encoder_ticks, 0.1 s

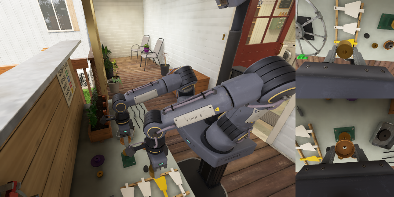R joints -59 74 -71 71 47 76 -2, 534 14 154, 0 0 -100, -1 -100 0, 53. L joints 10 23 17 100 -30 63 20, 455 235 191, 0 0 -100, -1 -100 0, 45. Torso joints 569. Base. Camera 568 536 690, -26 -83 -50, -95 31 -3
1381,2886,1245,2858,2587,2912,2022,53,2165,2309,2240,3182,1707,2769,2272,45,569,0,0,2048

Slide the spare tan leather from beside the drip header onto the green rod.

1384,2893,1252,2862,2591,2899,2020,50,2165,2308,2241,3182,1708,2771,2272,35,569,0,0,2048
